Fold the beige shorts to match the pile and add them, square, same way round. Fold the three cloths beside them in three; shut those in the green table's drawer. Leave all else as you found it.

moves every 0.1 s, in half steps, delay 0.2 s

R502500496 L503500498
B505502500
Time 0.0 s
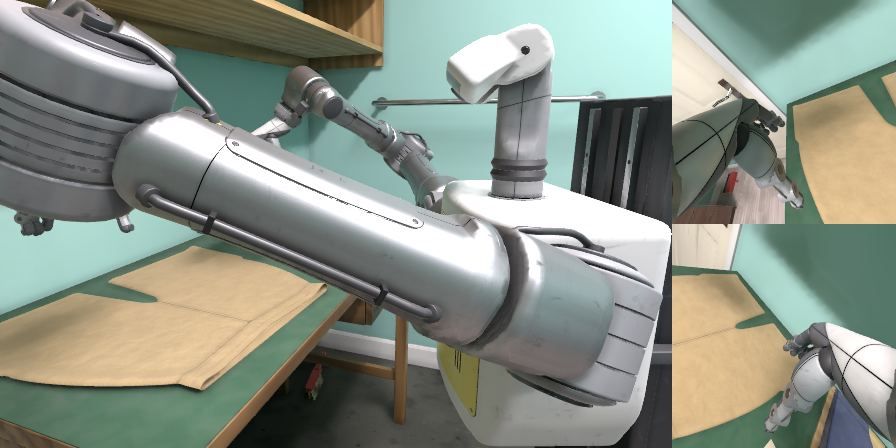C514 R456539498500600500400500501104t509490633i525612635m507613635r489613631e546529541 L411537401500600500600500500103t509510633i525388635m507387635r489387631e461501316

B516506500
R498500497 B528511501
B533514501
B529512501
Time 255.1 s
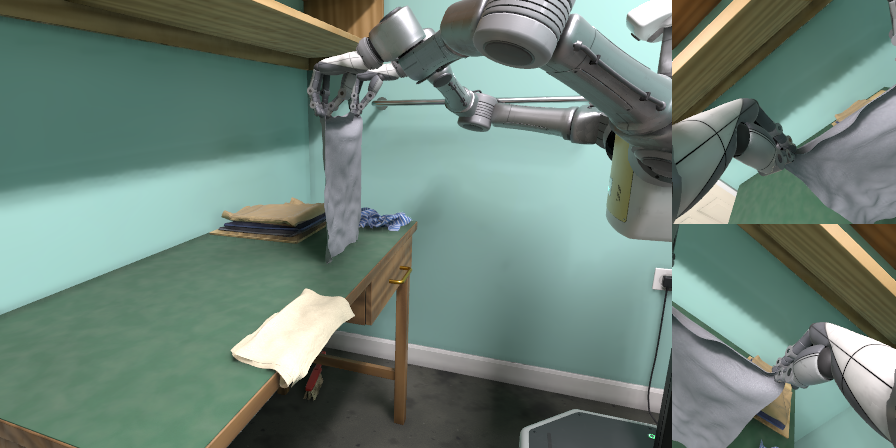C514 R511499558466593512412464530000t518550635i527558637m507555636r488551631e607501602 L491499505466593515585537463000t517457633i526446636m506452634r489449631e561471404

R476478446500500497500t506543474 L475478444498500497500t505461478
R476488441t506543474e474478442 L477486440t505461478
R480492443t506543474 L479492442t505461478
R484494450t506543474 L483494448t505461478
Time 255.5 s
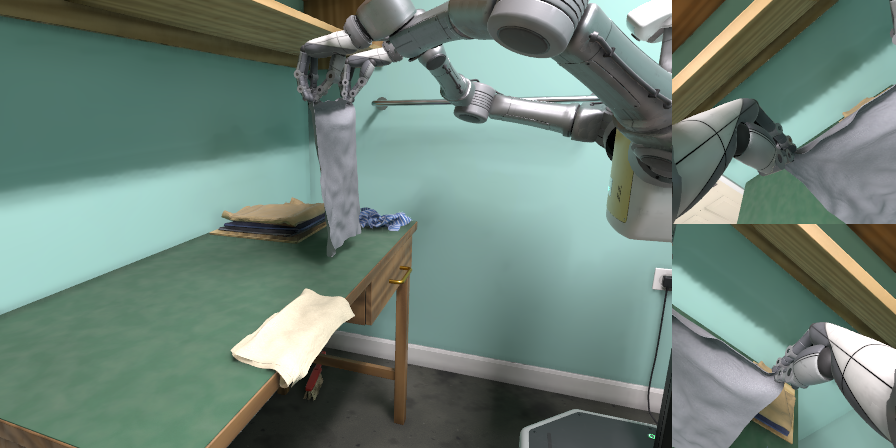C514 R506492548468594511411466531000t518550635i527559637m507555636r488551631e601495591 L485492495468594514586534462000t517457633i526446636m506452634r489449631e565469400

R489494464t506543474 L488494462t505461478
R493498473t506543474 L492496471t505461478
R497498485t506543474 L497496485t505461478
Rt506543474 L501498494t505461478
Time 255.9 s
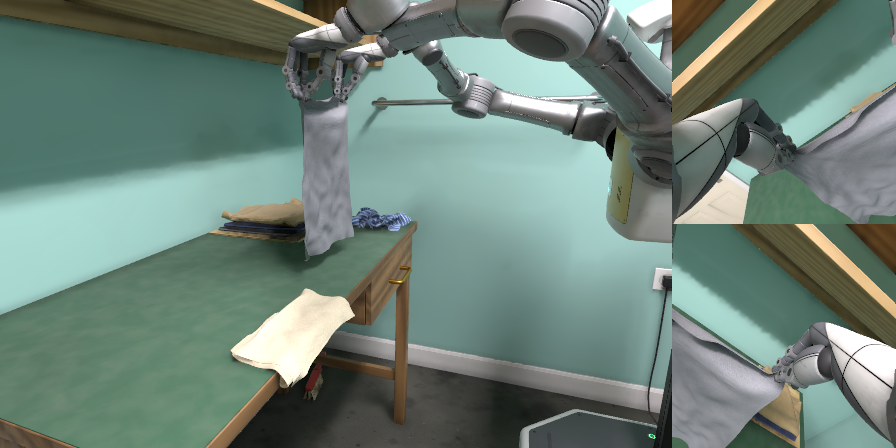C514 R502491537468594511411466531000t518550635i527559637m507555636r488551631e597492582 L481491484469594514586534463000t517457633i526446636m506452634r489449631e567471394

Rt506543474 L503498500t505461478
Rt506543474 Lt505461478
Rt506543474 Lt505461478
Rt506543474 Lt505461478
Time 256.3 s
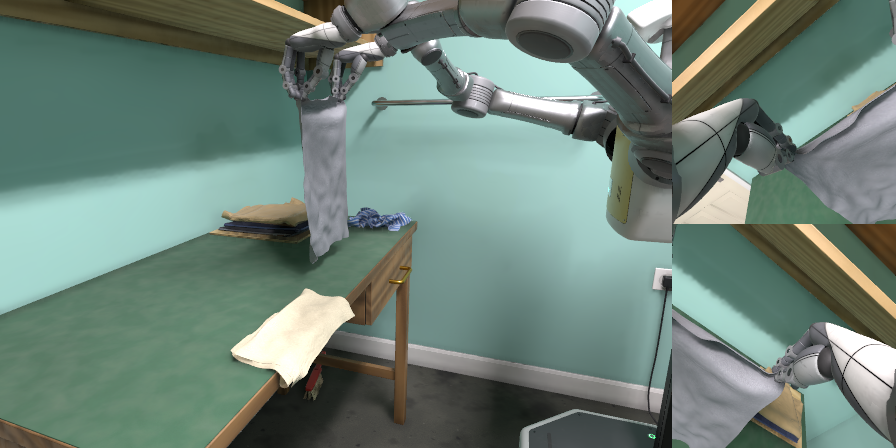C514 R501491535468594511411466531000t518550635i527559637m507555636r488551631e597491579 L480491482469594513586534463000t517457633i526446636m506452634r489449631e568471393

Rt506543474 Lt505461478
R505498504t506543474 Lt505461478
Rt506543474 Lt505461478
Rt506543474 Lt505461478
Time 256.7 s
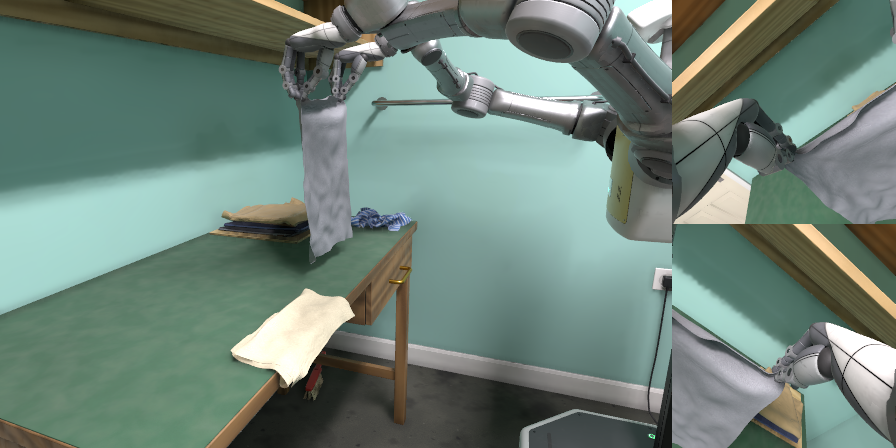C514 R501491535468594511411466531000t518550635i527559637m507555636r488551631e597492579 L480491482469594513586534463000t517457633i526446636m506452634r489449631e568471393

Rt506543474 Lt505461478
Rt506543474 Lt505461478
Rt506543474 Lt505461478
Rt506543474 Lt505461478
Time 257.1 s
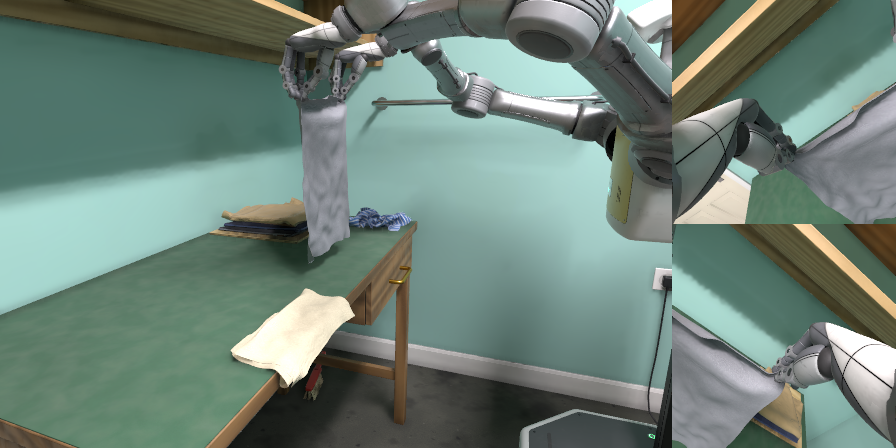C514 R501491536468594511411466531000t518550635i527559637m507555636r488551631e597492580 L480491482469594513586534463000t517457633i526446636m506452634r489449631e568471393

Rt506543474 Lt505461478
Rt506543474 Lt505461478
Rt506543474 Lt505461478
Rt506543474 Lt505461478
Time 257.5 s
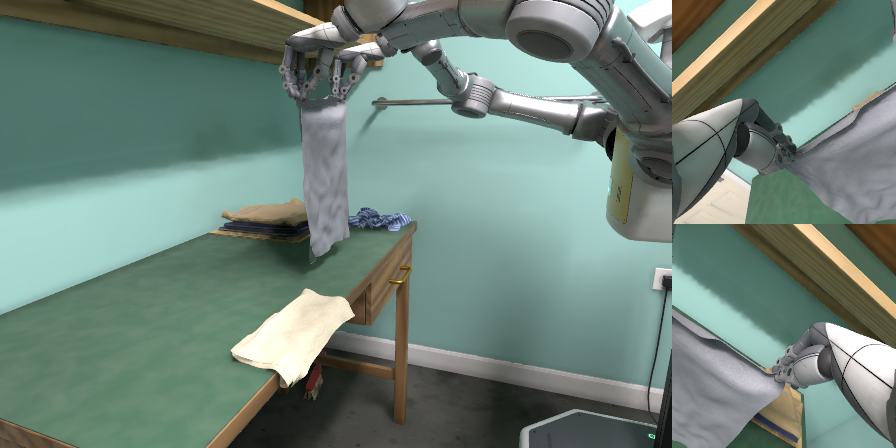C514 R501491536468594511411466531000t518550635i527559637m507555636r488551631e597492580 L480491482469594513586534463000t517457633i526446636m506452634r489449631e568471393

Rt506543474 Lt505461478
Rt506543474 Lt505461478
Rt506543474 Lt505461478
Rt506543474 Lt505461478
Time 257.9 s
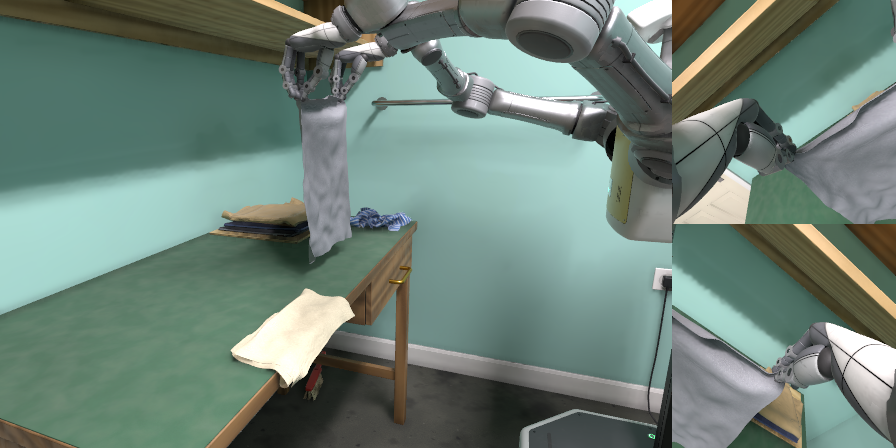C514 R501491536468594511411466531000t518550635i527559637m507555636r488551631e597492580 L480491482469594513586534463000t517457633i526446636m506452634r489449631e568471393

R504502499t506543474 L503504500t505461478
R502508496t506543474 L503512498t505461478
R503514493t506543474 L502520496t505461478
R504518492t506543474 L504526495t505461478
R510520490499500498500t506543474 L510528493t505461478e501506492
R516520488498500497500t506543474 L518524490499500498500t505461478
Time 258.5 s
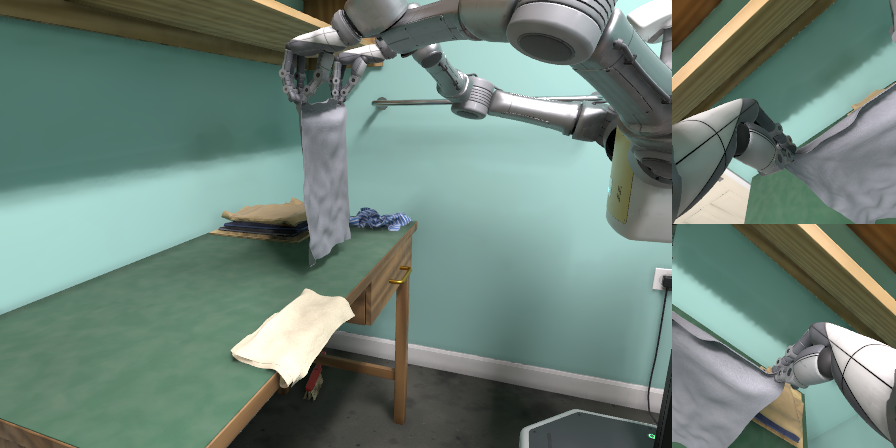C514 R501493535468594511411466531000t518550635i527559637m507555636r488551631e596493579 L480494482468594513586534463000t517457633i526446636m506452634r489449631e568472392

R524516488498500497500t506543474 L524518488498500497500t505461478
R528512488499500496500t506543474 L528516488497500495500t505461478
R528510488t506543474 L530512486t505461478
R528510488498500497500t506543474 L530510486499500496500t505461478
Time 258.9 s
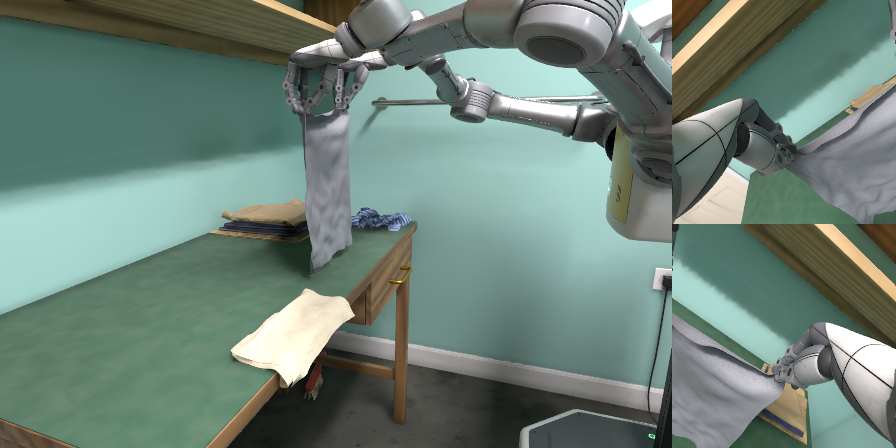C514 R503497532469595510411468531000t518550635i527559637m507555636r488551631e596495580 L483499480469594513587533463000t517457633i526446636m506452634r489449631e569473389

R531512488498500497500t506543474 L529512489499500496500t505461478
R532512490499500496500t506543474 L530514491499500496500t505461478
R530514491499500496500t506543474e501504504 L529514489498500497500t505461478
R529514492498500494500t506543474 L529516489497500495500t505461478
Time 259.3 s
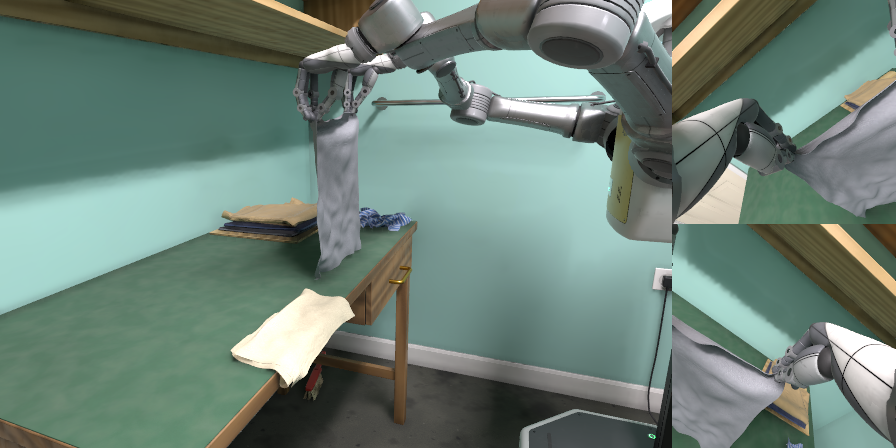C514 R509500529471595510410470531000t518550635i527559637m507555636r488551631e596497581 L488502477472595512587530462000t517457633i526446636m506452634r489449631e572474385

R529514492t506543474 L527516490t505461478
R529516492498500494500t506543474 L529516492498500494500t505461478
R527516490t506543474 L529516492t505461478
R527516490498500494500t506543474 L527514490497500495500t505461478
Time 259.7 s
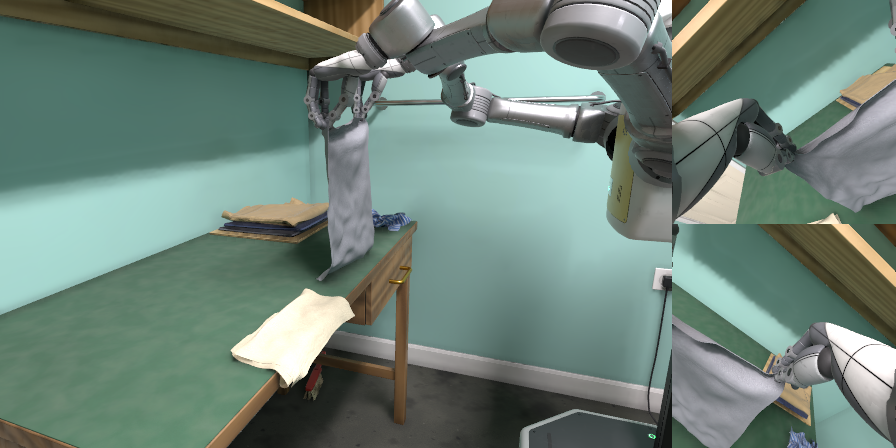C514 R514503527474596509409473532000t518550634i527559637m507555636r488551631e597498583 L494506475474596511588528462000t517457633i526446636m506452634r489449631e574474382

R526514492t506543474 L526514492t505461478
R524512493499500496500t506543474 L524512493498500497500t505461478
R519510496t506543474 L518510495t505461478
R515506497498500497500t506543474 L515504497499500496500t505461478
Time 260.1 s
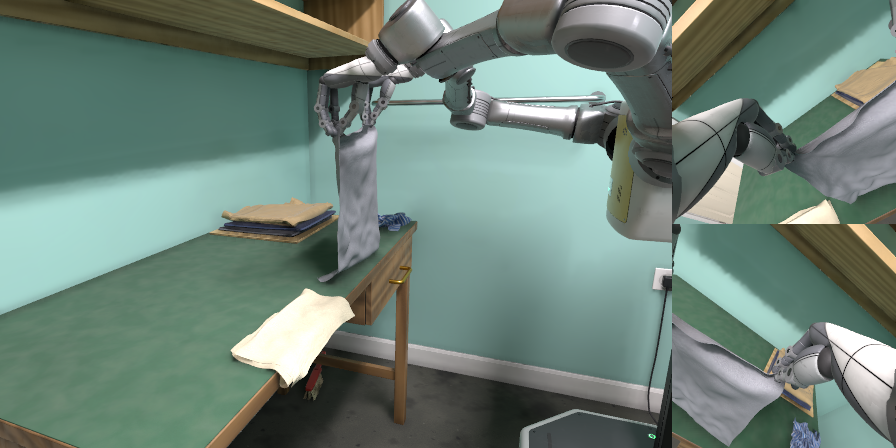C514 R519507525477597508408476532000t518550634i527559637m507555636r488551631e596501583 L499509473477597509589525462000t517457633i526446636m506452634r489449631e576475379

Rt506543474 L509502499t505461478
R506500501t506543474 L506498501t505461478
Rt506543474 Lt505461478
Rt506543474 Lt505461478
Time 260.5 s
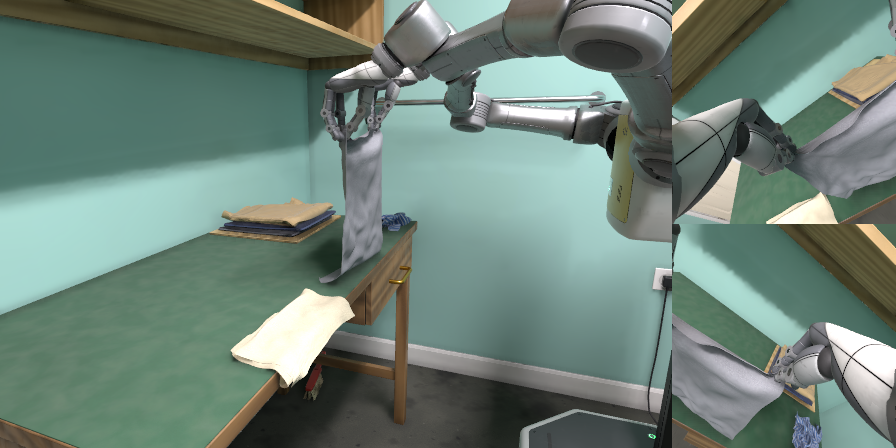C514 R522509524479597507408478532000t518550634i527559637m507555636r488551631e596502584 L502511472479597509590522462000t517457633i526446636m506452634r489449631e577476378

Rt506543474 Lt505461478
Rt506543474 Lt505461478
Rt506543474 Lt505461478
Rt506543474 L504496502t505461478
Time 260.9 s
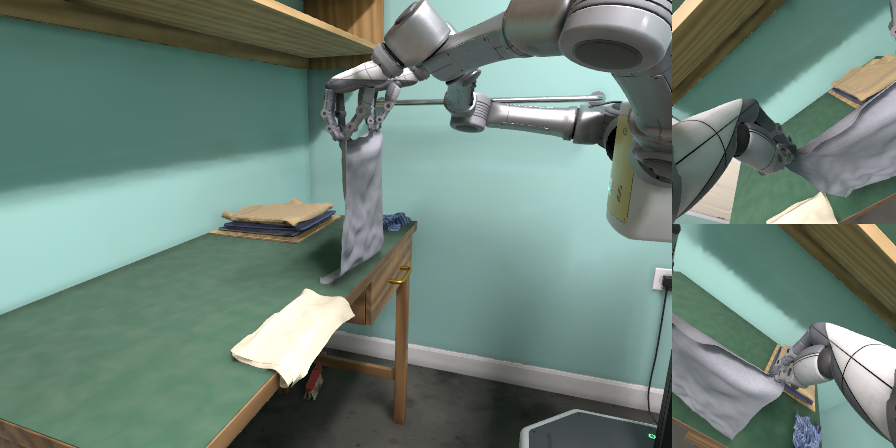C514 R522509524479598507408478532000t518550634i527559637m507555636r488551631e596502584 L502511472480597509590522462000t517457633i526446636m506452634r489449631e577476378

Rt506543474 Lt505461478
Rt506543474 L504498502t505461478
Rt506543474 Lt505461478
Rt506543474 Lt505461478
Rt506543474 Lt505461478
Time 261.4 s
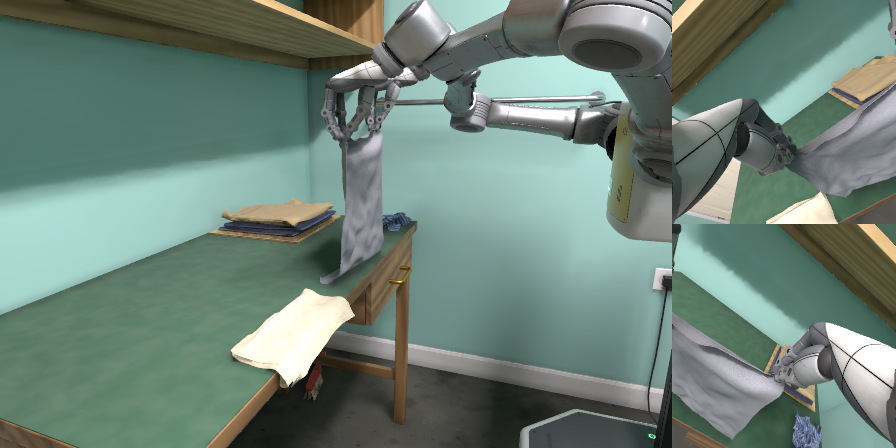C514 R522509524479598507408478532000t518550634i527559637m507555636r488551631e596502584 L502511472480597509590522462000t517457633i526446636m506452634r489449631e577475378

Rt506543474 Lt505461478
Rt506543474 Lt505461478
R509502499t506543474e502494503 L509502499t505461478
R515508497t506543474e506486508 L515506497t505461478
R522512497t506543474e508480511 L522512497t505461478
R527518496499502498500t506543474e510478515 L527516496499500498500t505461478
R528520495498500497500t506543474e512478516 L528520495t505461478
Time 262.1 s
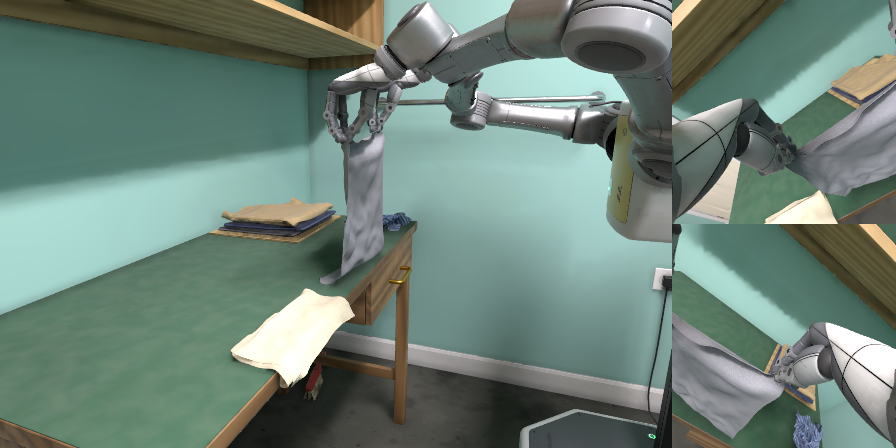C514 R524510524479597507408478532000t518550634i527559637m507555636r488551631e597501585 L503512471480597509590522462000t517457633i526446636m506452634r489449631e577476377

R530520494t506543474e508488511 L530520494498500497500t505461478
R528520495500500497500t506543474e508488511 L529520492t505461478
R528522495t506543474e509482509 L528520495t505461478
R528520495498500497500t506543474e506492508 L528520495499500498500t505461478
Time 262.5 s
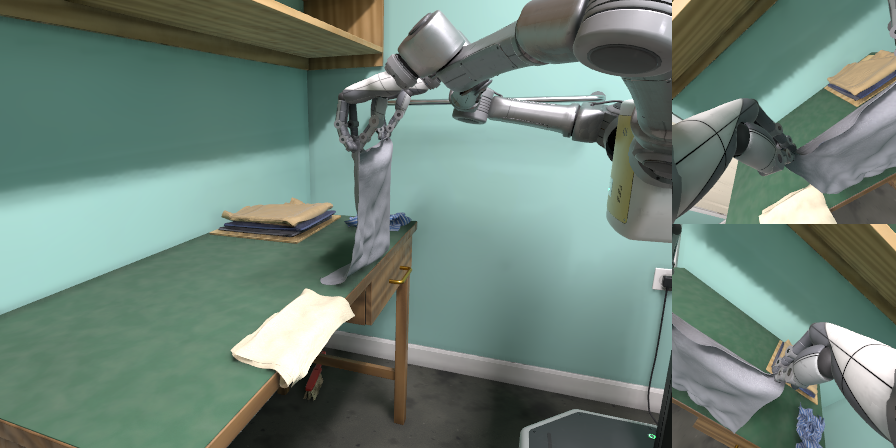C514 R529514522480598506408479532000t518550634i527559637m507555636r488551631e599497588 L509517470481598508590521462000t517457633i526446636m506452634r489449631e579477375

R530520494498500497500t506543474e503504508 L527520493499500496500t505461478
R528520495t506543474e505494507 L528518495t505461478
R527520493500500497500t506543474e509482509 L528520495t505461478
R525516494t506543474e506484505 L525518494499500498500t505461478
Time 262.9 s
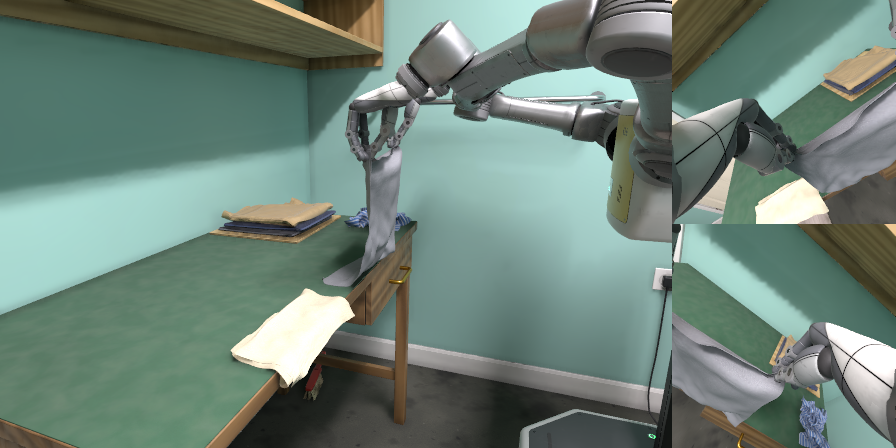C514 R534519521482598506407481532000t518550634i527559637m507555636r488551631e601495590 L514521469483598508590519462000t517457633i526446636m506452634r489449631e581478372

R524514496498500497500t506543474 L523516494t505461478
R518512497t506543474 L518510497t505461478
R514510500t506543474 L514508500499502498500t505461478
Rt506543474 Lt505461478
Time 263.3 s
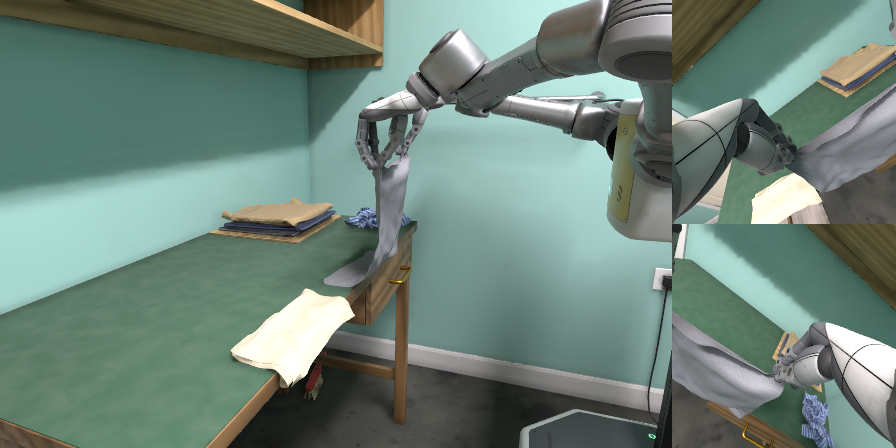C514 R539523520483598506407482532000t518550634i527559637m507555636r488551631e602492592 L518525467483598507590518462000t517457633i526446636m506452634r489449631e583479370

Rt506543474 L504500499499500498500t505461478
Rt506543474 Lt505461478
Rt506543474 Lt505461478
R503498500t506543474 Lt505461478
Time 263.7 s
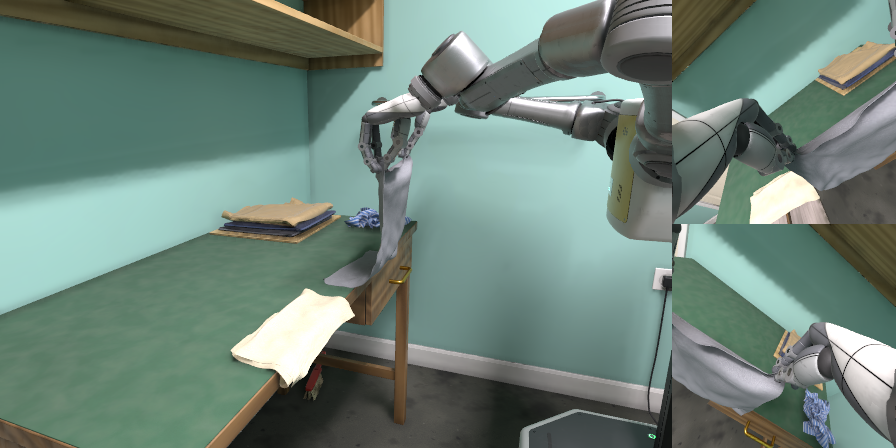C514 R540524520483598505407483533000t518550634i527559637m507555636r488551631e602493592 L519526467484599507590517461000t517457633i526446636m506452634r489449631e583479370

Rt506543474 Lt505461478
Rt506543474 Lt505461478
Rt506543474 Lt505461478
Rt506543474 Lt505461478
R501496502t506543474 L501494502t505461478
R492486506t506543474 L492486506500500503500t505461478
R481476511501500502500t506543474 L481474511t505461478
R469466515502500503500t506543474 L469464515502500503500t505461478
R463458517501500504500t506543474 L463456517502500503500t505461478
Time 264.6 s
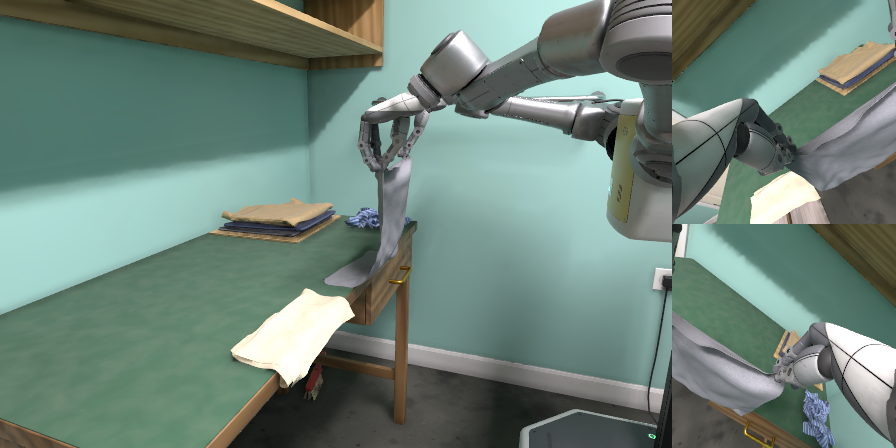C514 R539523520484598505407483532000t518550634i527559637m507555636r488551631e602493592 L519525467484598507590518461000t517457633i526446636m506452634r489449631e583479370

R458454517501500504500t506543474 L460452516502500506500t505461478e484484526
R459454519502500506500t506543474 L459452519502500506500t505461478
R459456519t506543474 L458452517t505461478
R460454516502500506500t506543474e499480488 L458452517501500504500t505461478
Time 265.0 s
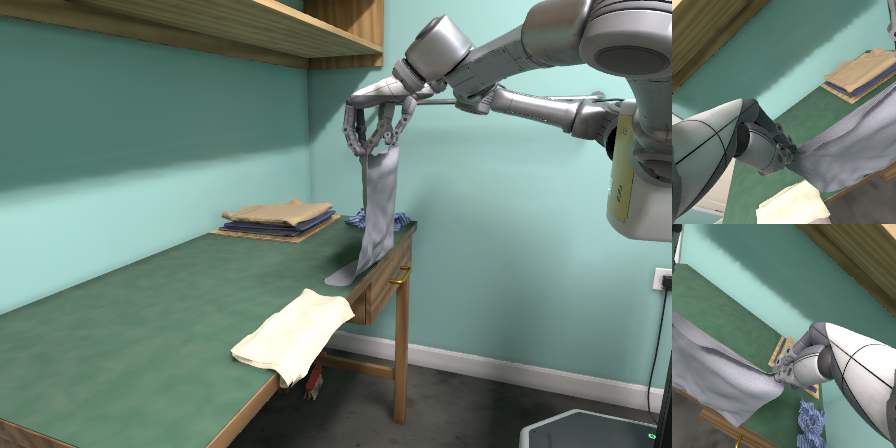C514 R531516522482598506407481532000t518550634i527559637m507555636r488551631e602490591 L511518470482598508590520461000t517457633i526446636m506452634r489449631e580477374

R460458516502500506500t506543474e498480487 L459452514502500506500t505461478
R460456516502500506500t506543474e498484487 L460454516502500506500t505461478
R462454515502500506500t506543474e497484482 L462452515503500508500t505461478
R463454514501500509500t506543474e497484482 L463450514503500508500t505461478
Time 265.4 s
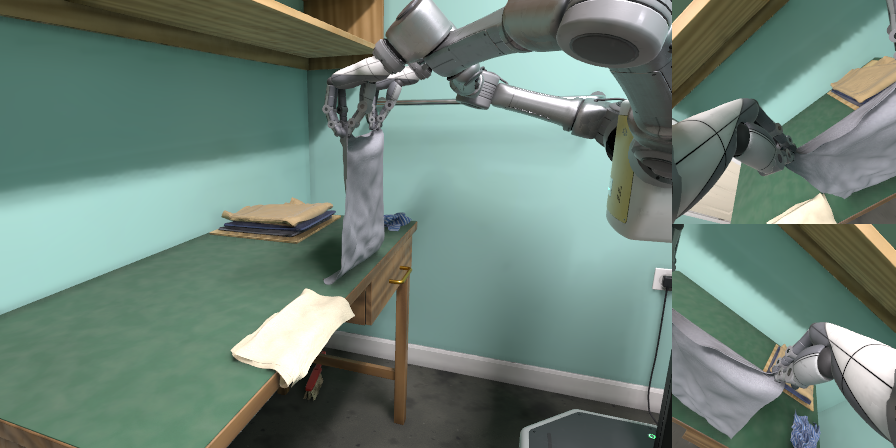C514 R522507526479597508408477532000t518550634i527559637m507555636r488551631e602485588 L501508473479597509589523461000t517457633i526446636m506452634r489449631e576474379

R463452514502500510500t506543474 L462446512503500508500t505461478
R463454514502500510500t506543474 L463448514503500508500t505461478
R458464517503500508500t506543474 L457458516504498509500t505461478
R452472519503500508500t506543474 L454470518504498509500t505461478
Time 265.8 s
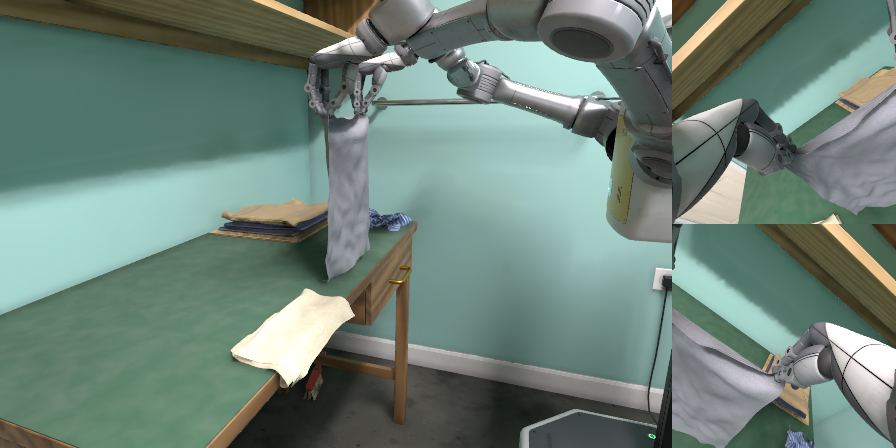C514 R513498528474596509409473532000t518550634i527559637m507555636r488551631e602481585 L492498476475596511588527461000t517457633i526446636m506452634r489449631e573472385

R446484521t506543474 L451484520t505461478
R446496524502500506500t506543474 L452496522501500504500t505461478
R451502525t506543474 L456500521t505461478e477502536
R459502522t506543474 L465500517501500504500t505461478e482500530
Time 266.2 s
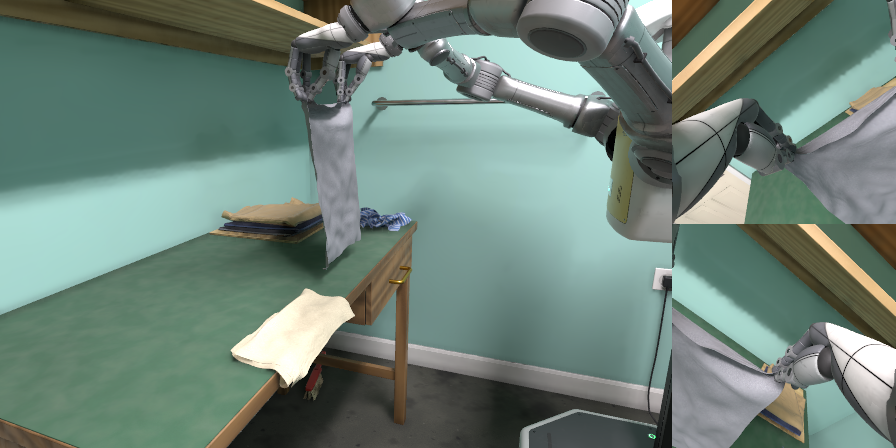C514 R503492532470595511410468531000t518550634i527559637m507555636r488551631e600480580 L482492479471595513587532463000t517457633i526446636m506452634r489449631e569471391

R470500516t506543474 L476496512t505461478
R480500509500500503500t506543474 L484498509t505461478
R492500506t506543474 L493498505501500502500t505461478
Rt506543474 Lt505461478
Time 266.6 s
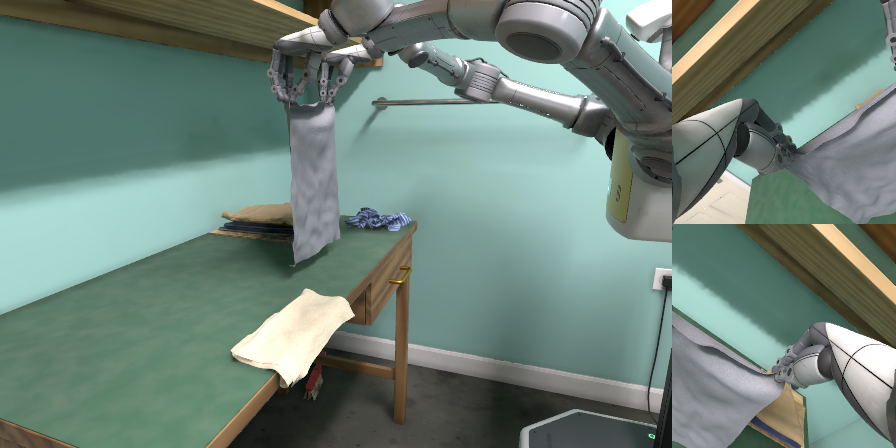C514 R493492536469594511411467531000t518550635i527559637m507555636r488551631e598482576 L474493483469594513586534463000t517457633i526446636m506452634r489449631e566471396

Rt506543474 Lt505461478
Rt506543474 Lt505461478
Rt506543474 Lt505461478
Rt506543474 L503498500t505461478
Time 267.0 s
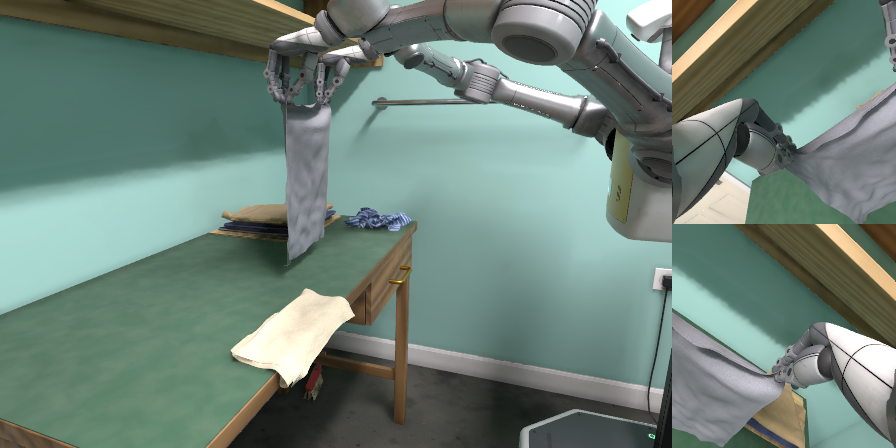C514 R491493536468594511411466531000t518550635i527558637m507555636r488551631e598482576 L473493483468594513586534463000t517457633i526446636m506452634r489449631e565471397

R504500499t506543474 L503500500t505461478
R509506499t506543474 L509504499t505461478
R515512497t506543474 L515510497t505461478
R521516495t506543474 L523516494499500498500t505461478
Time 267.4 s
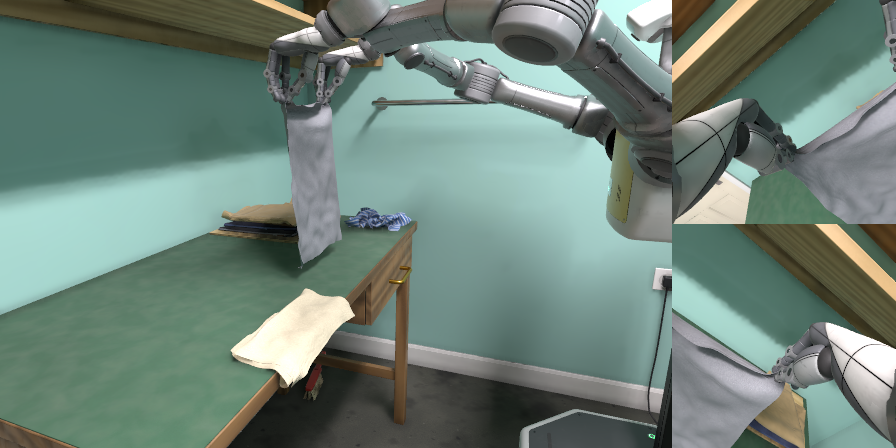C514 R491493536468594511411466531000t518550635i527558637m507555636r488551631e598482576 L473493483468594513586534463000t517457633i526446636m506452634r489449631e565471397

R526518492499500498500t506543474 L526520492t505461478
R530518491499500496500t506543474e502504510 L529518489498500497500t505461478
R530516491t506543474e504500509 L530518491499500496500t505461478
R530514491499500496500t506543474 L532516490498500494500t505461478
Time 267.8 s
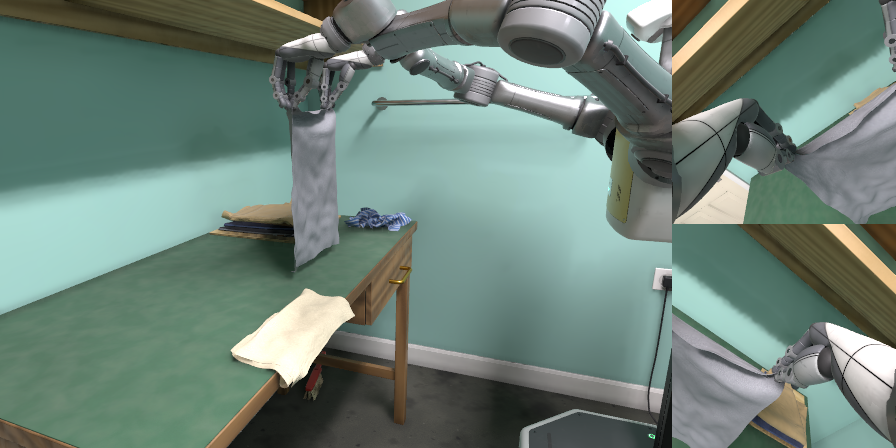C514 R495496535468594511411467531000t518550635i527558637m507555636r488551631e598484579 L476496482469594513586534463000t517457633i526446636m506452634r489449631e566473394

R532514490497500495500t506543474 L532516490t505461478
R532516490497500495500t506543474 L530516491497500495500t505461478
R530518491498500494500t506543474 L529520492t505461478
R530520494t506543474 L527520493498500497500t505461478
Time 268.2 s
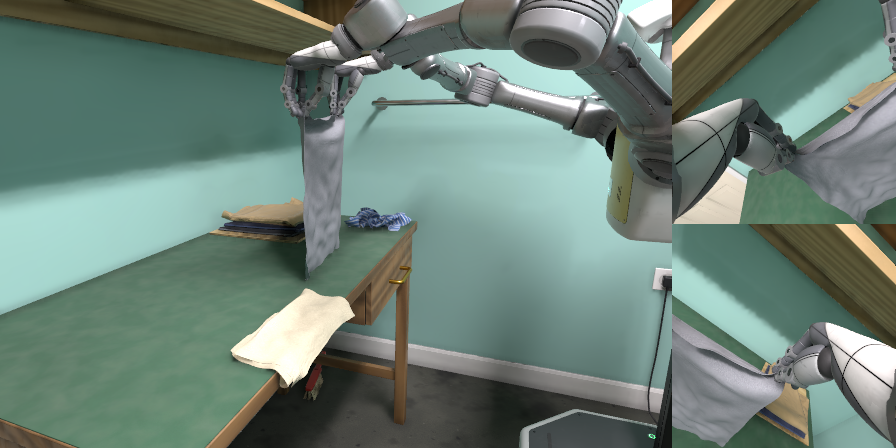C514 R500500533471595510410469531000t518550634i527559637m507555636r488551631e599484582 L482500480472595512587531462000t517457633i526446636m506452634r489449631e568474390

R530520494499500496500t506543474 L527520493499500496500t505461478
R531520495498502497500t506543474 L528520495498500494500t505461478
R531520495498500497500t506543474 L528522498t505461478
R529520496499500496500t506543474 L527520496498500497500t505461478
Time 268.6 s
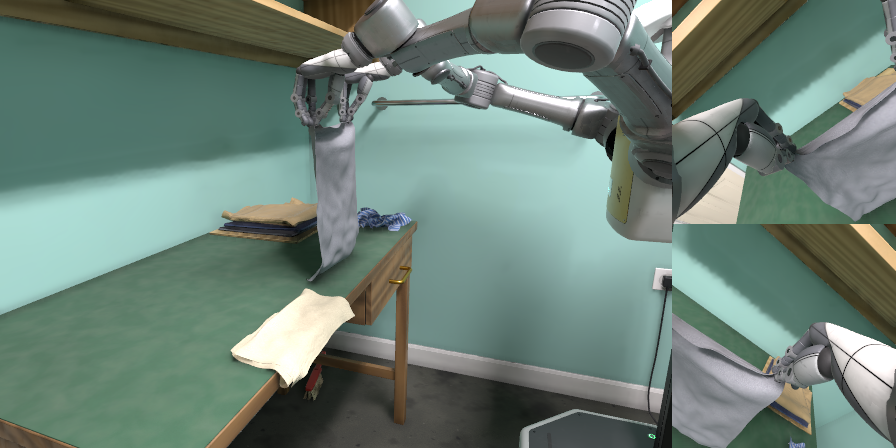C514 R506504531474596509409472531000t518550634i527559637m507555636r488551631e600486584 L487505478474596511588528462000t517457633i526446636m506452634r489449631e570475387

R530520494499500496500t506543474 L528520495498500497500t505461478e505498494
R530520494498500497500t506543474 L528518495498500497500t505461478
R533518494498500497500t506543474 L531518495t505461478
R533516494499500496500t506543474 L531518495498500497500t505461478
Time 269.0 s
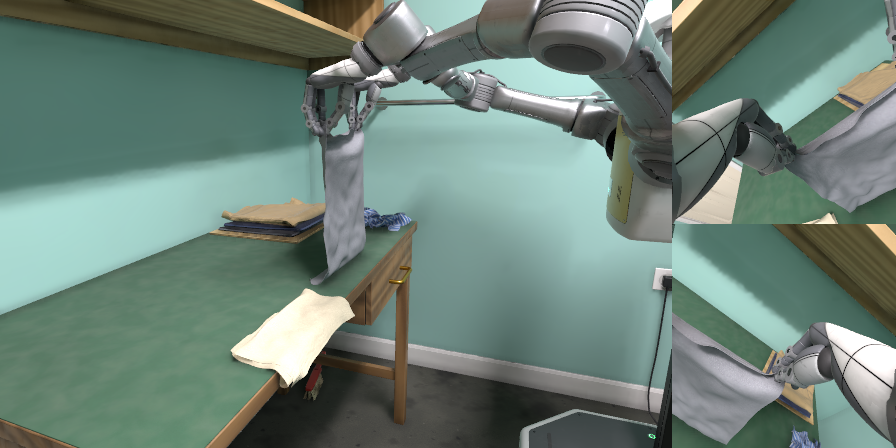C514 R512509530476597508409475532000t518550634i527559637m507555636r488551631e601488587 L492510477477597510589525462000t517457633i526446636m506452634r489449631e572475384

R531516493t506543474 L530518494t505461478
R531518493499500496500t506543474 L529516492499500496500t505461478
R531518493t506543474e503504508 L531518493t505461478
R533516491t506543474 L531516493t505461478
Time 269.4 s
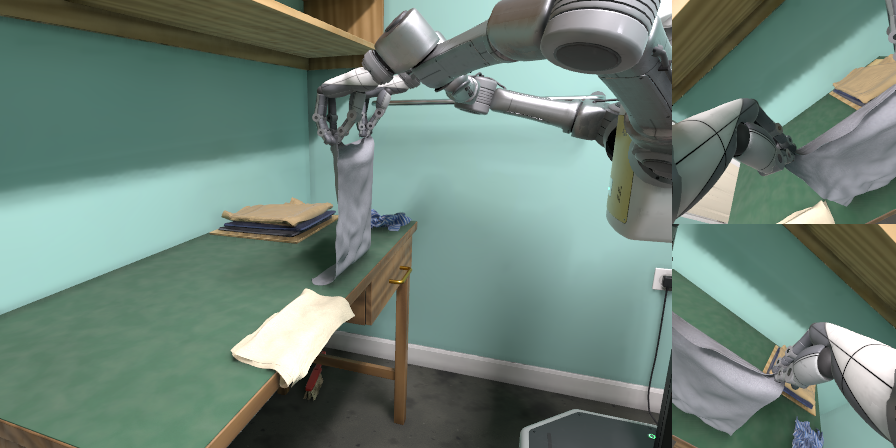C514 R518513528478597508408477532000t518550634i527559637m507555636r488551631e601490589 L498514475478597509589523462000t517457633i526446636m506452634r489449631e574476381

R533516491499500498500t506543474 L531516493498500497500t505461478
R531516493498500497500t506543474 L531516493t505461478
R533516494t506543474 L531516493t505461478
R533514491499500496500t506543474 L531516493499502498500t505461478
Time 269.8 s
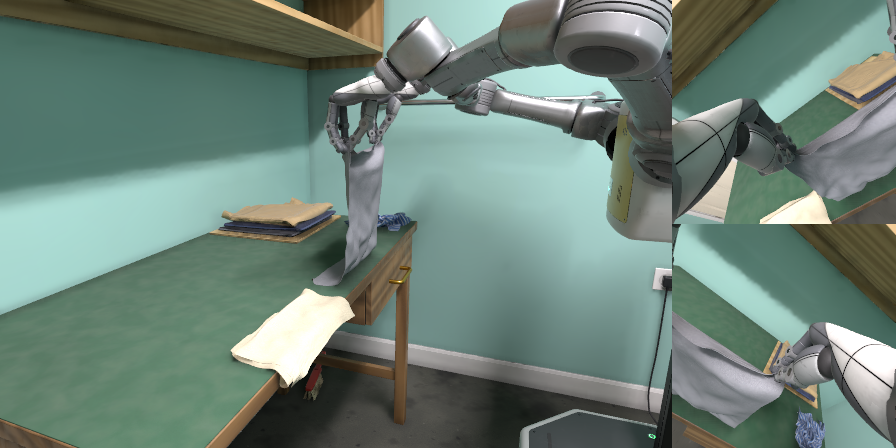C514 R524517526479598507408478532000t518550634i527559637m507555636r488551631e602491591 L504518474480598509590522462000t517457633i526446636m506452634r489449631e576477378

R535514490t506543474 L531514493498502497500t505461478
R533514491499500496500t506543474 L532514490498500497500t505461478
R531514493t506543474 L530514491t505461478
R529512492t506543474 L530512494499500498500t505461478
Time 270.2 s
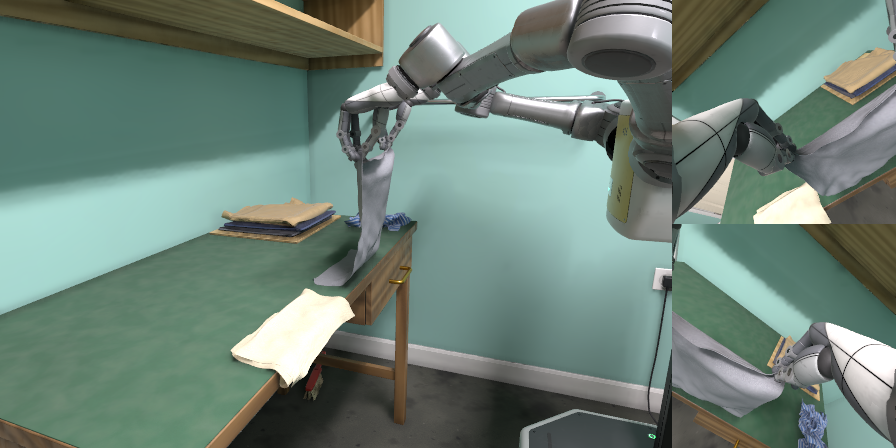C514 R530520524481598506407480532000t518550634i527559637m507555636r488551631e602493592 L510521472482598508590520461000t517457633i526446636m506452634r489449631e578478375

R527510493499500498500t506543474 L525510494t505461478
R521508495t506543474 L521506495499500498500t505461478
R515504497500500497500t506543474 L515504497t505461478
R509502499t506543474 L509500499499500498500t505461478
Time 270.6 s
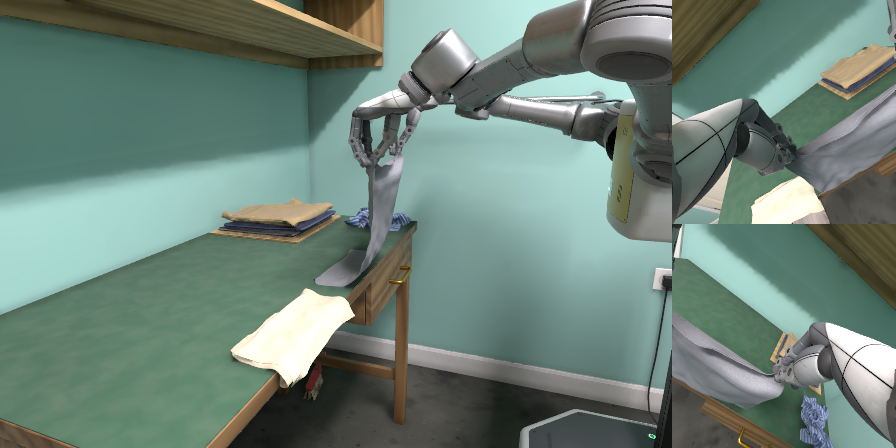C514 R536523523483598506407482532000t518550634i527559637m507555636r488551631e602494593 L515524470483598507590519461000t517457633i526446636m506452634r489449631e580479373

Rt506543474 Lt505461478
Rt506543474 Lt505461478
Rt506543474 Lt505461478
Rt506543474 Lt505461478
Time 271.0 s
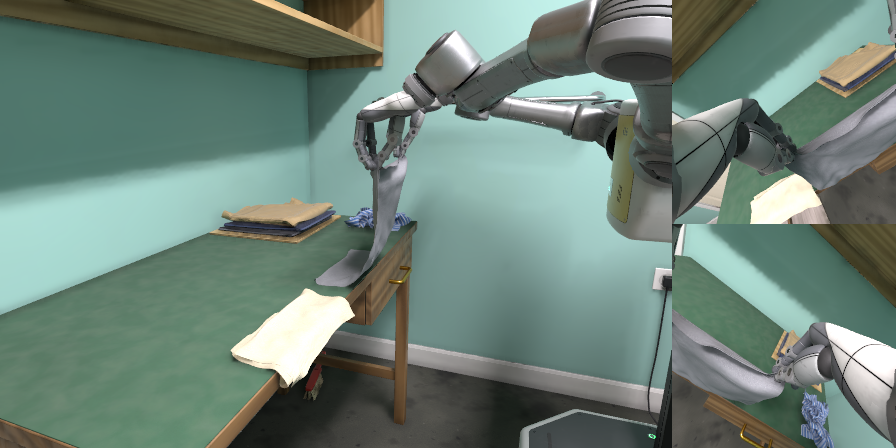C514 R537524522484598506407483532000t518550634i527559637m507555636r488551631e602495593 L517525470484598507590518461000t517457633i526446636m506452634r489449631e581479372

Rt506543474 Lt505461478
Rt506543474 Lt505461478
R507498503t506543474 L507500503t505461478
R514502502t506543474 L514502502t505461478
R518510505498500501500t506543474e505506511 L517508503501500502500t505461478
R513520505501500504500t506543474e504508509 L513516505502500503500t505461478
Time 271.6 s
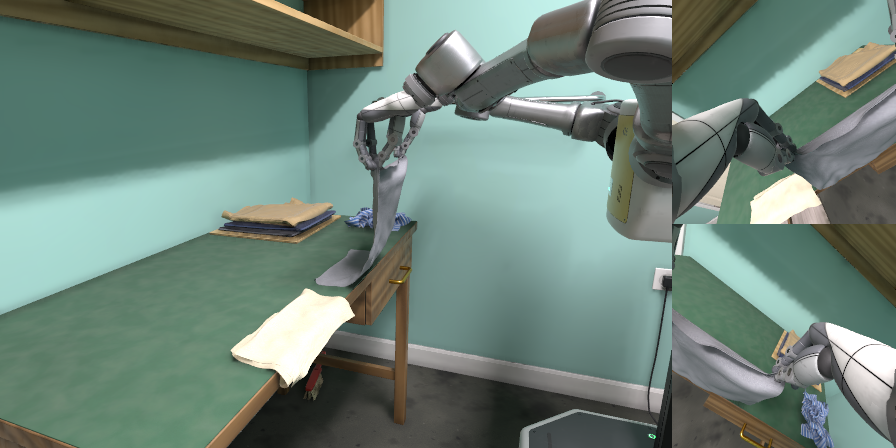C514 R538524522484598506407483532000t518550634i527559637m507555636r488551631e602495593 L517525470484598507590518461000t517457633i526446636m506452634r489449631e581479372

R503526508503500508500t506543474 L503524508503500508500t505461478
R490526510504500509500t506543474 L489526508504500509500t505461478
R478524511504500509500t506543474 L478524511504500509500t505461478
R474520511502500510500t506543474 L475520513504500509500t505461478e484508512
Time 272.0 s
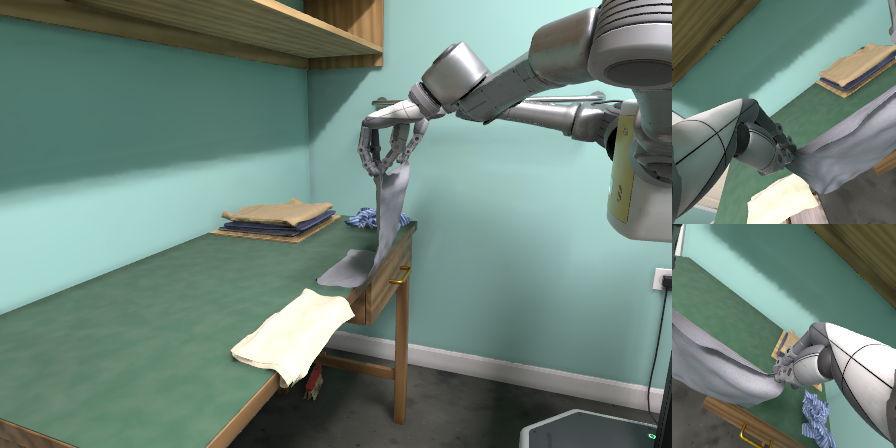C514 R539529523480598507408479532000t518550634i527559637m507555636r488551631e603496595 L518529471480598508590522462000t517457633i526446636m506452634r489449631e581481371

R473518514501500509500t506543474 L473518514503500508500t505461478e482508513
R474518516503500508500t506543474 L473516514503500508500t505461478
R473518514503500508500t506543474 L473518514505500507500t505461478
R472518512503500508500t506543474 L472518512505500507500t505461478
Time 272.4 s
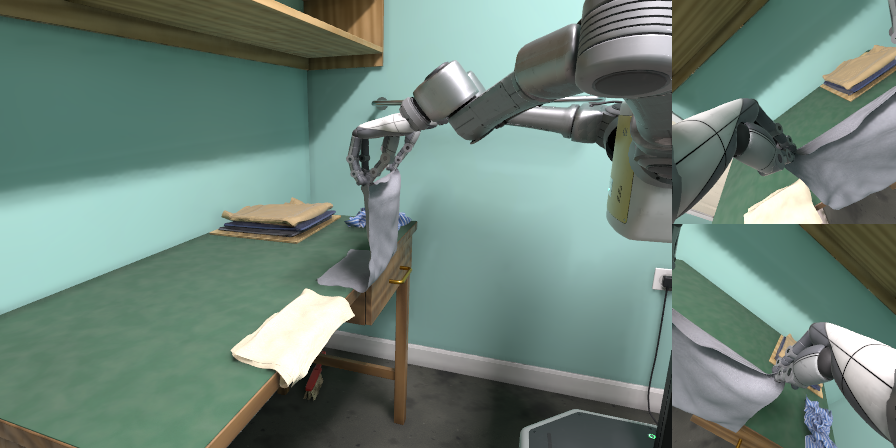C514 R533533526474596509409473532000t518550634i527559637m507555636r488551631e603500596 L512534473475596510588528462000t517457633i526446636m506452634r489449631e578483373

R472518512501500509500t506543474 L474518511503500508500t505461478
R473518514501500509500t506543474 L474518511503500508500t505461478
R475520513503500508500t506543474 L475518513503500508500t505461478
R475520513503500508500t506543474 L474520511504500509500t505461478
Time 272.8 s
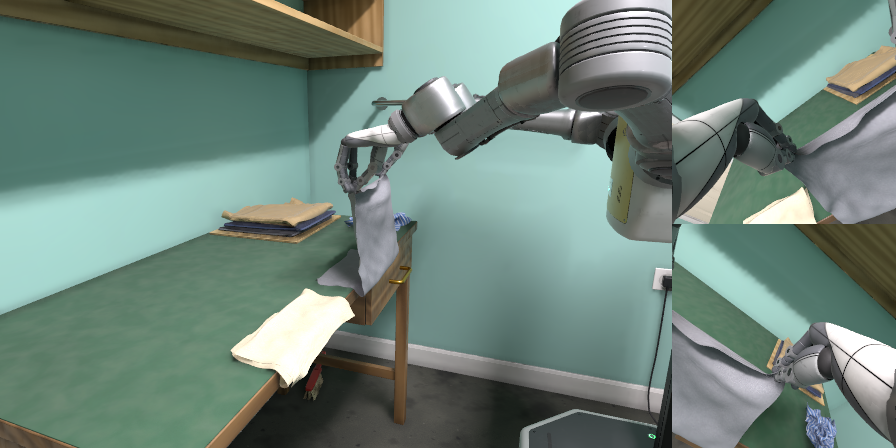C514 R526537528469595511411467531000t518550634i527559637m507555636r488551631e602504596 L506538476470595513587533463000t517457633i526446636m506452634r489449631e574486375

R476522512501500509500t506543474e498516497 L475522513504500509500t505461478
R476524512502500510500t506543474 L476524512504500509500t505461478
R476522512502500510500t506543474 L476524512504500509500t505461478
R478524513503500508500t506543474 L476524512503500508500t505461478
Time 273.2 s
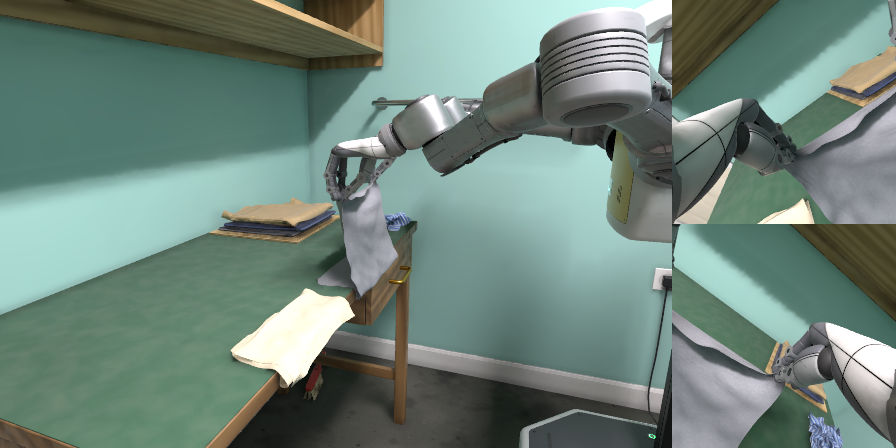C514 R520542530464593512413462531000t518550635i527558637m507555636r488551631e602507596 L500543478465592515585538464000t517457633i526446636m506452634r489449631e570491378

R478524513503500508500t506543474 L476524512503500508500t505461478
R478526513504500509500t506543474 L476524512504500509500t505461478
R478526511502500510500t506543474 L478526511504500509500t505461478
R478526511502500510500t506543474 L477526509504500509500t505461478e483526517
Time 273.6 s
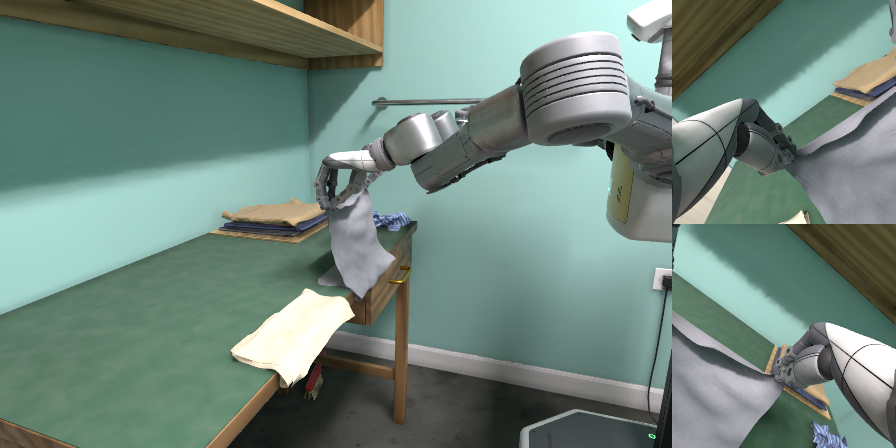C514 R515547533459590515415457530000t518550635i527558637m507555635r488551631e602511596 L494548480460590517583544464000t517457633i526446636m506452634r489449631e567496380

R478526511501500509500t506543474 L478524511504500509500t505461478
R478526511501500509500t506543474 L478524511503500508500t505461478
R479528512503500508500t506543474 L478526511503500508500t505461478
R479528512504500509500t506543474e498522494 L478528511504500509500t505461478
